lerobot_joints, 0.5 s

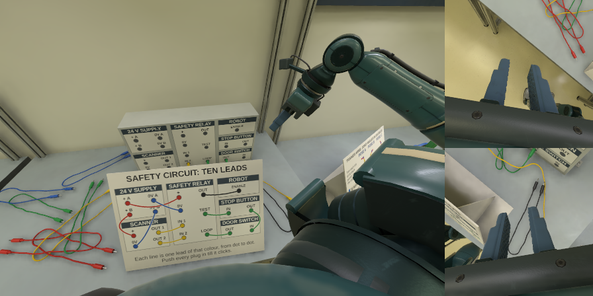R joints 111 107 -85 125 101 -88 -1, 329 -419 338, 40 17 -90, 38 -93 -1, 25. L joints 128 100 -93 128 94 -99 28, 337 418 374, 44 0 -90, 0 -100 0, 25. Torso joints 499. Base. Head -37 40. Camera 97 -51 587, 61 -46 -64, -60 -80 0
{"right_j1.pos": 110.8, "right_j2.pos": 106.7, "right_j3.pos": -84.9, "right_j4.pos": 125.4, "right_j5.pos": 101.2, "right_j6.pos": -88.2, "right_j7.pos": -1.3, "right_grip.pos": 22, "left_j1.pos": 128.1, "left_j2.pos": 100.4, "left_j3.pos": -92.9, "left_j4.pos": 127.8, "left_j5.pos": 93.6, "left_j6.pos": -98.6, "left_j7.pos": 27.5, "left_grip.pos": 22, "t1.pos": 499.3, "forward.pos": 0.0, "left.pos": 0.0, "turn_left.pos": 0.0, "pan.pos": -36.6, "tilt.pos": 40.0}

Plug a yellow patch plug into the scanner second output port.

{"right_j1.pos": 109.4, "right_j2.pos": 109.4, "right_j3.pos": -94.0, "right_j4.pos": 117.5, "right_j5.pos": 112.1, "right_j6.pos": -88.6, "right_j7.pos": -49.0, "right_grip.pos": 22, "left_j1.pos": 128.2, "left_j2.pos": 100.2, "left_j3.pos": -92.8, "left_j4.pos": 127.6, "left_j5.pos": 93.8, "left_j6.pos": -98.8, "left_j7.pos": 27.6, "left_grip.pos": 22, "t1.pos": 497.5, "forward.pos": 0.1, "left.pos": 0.0, "turn_left.pos": 0.0, "pan.pos": -36.6, "tilt.pos": 40.0}
